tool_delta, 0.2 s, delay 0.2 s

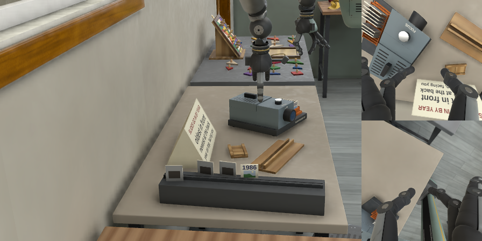R 528 511 2248, 0 100 0, 95 0 32, 27, tips 0 -23 145, 23 99 132, 0 21 147, -23 103 129. L 255 535 1746, 1 100 8, -16 8 -98, 56, tips 0 51 145, 23 -103 128, 0 -23 147, -23 -103 128. Base. Camera 702, -2 34 94, 100 6 0

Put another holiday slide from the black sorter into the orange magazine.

R500499499500500500501t500500500i500503498m500500500r500500500 L462613496499497464499t500501500i500500500m500501499r500500500 B500500500
